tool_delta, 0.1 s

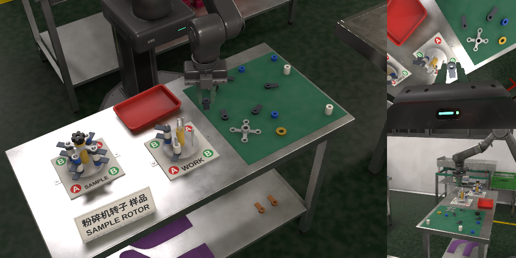R 5 912 960, 0 100 1, 100 0 2, 22. Base. Camera 1802, -2 73 68, 100 3 0

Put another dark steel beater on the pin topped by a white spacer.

R462452500500500516494 B500500500
